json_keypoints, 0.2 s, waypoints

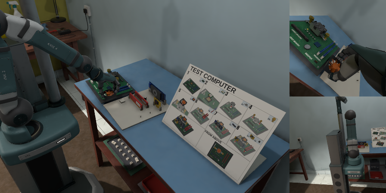R 32 412 75, -1 0 -100, -1 100 0, 53, tips 15 12 124, 21 80 125, 4 80 125. Base. Camera 882 -12 735, -64 49 -59, 61 79 0
{"arm": {"points": [33.3, 411.9, 194.8, 32.2, 375.6, 74.8, 31.2, 448.2, 74.8], "thumb": [15.4, 12.1, 124.4], "index": [20.7, 79.5, 125.2], "middle": [3.6, 79.9, 125.3]}, "base": [0.0, 0.0, 0.000]}

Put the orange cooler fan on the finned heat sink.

{"arm": {"points": [33.2, 411.9, 194.9, 32.2, 383.1, 74.9, 31.5, 440.7, 74.9], "thumb": [16.3, 31.8, 121.8], "index": [20.3, 65.7, 123.2], "middle": [3.8, 72.3, 124.0]}, "base": [-59.6, 0.0, -0.001]}
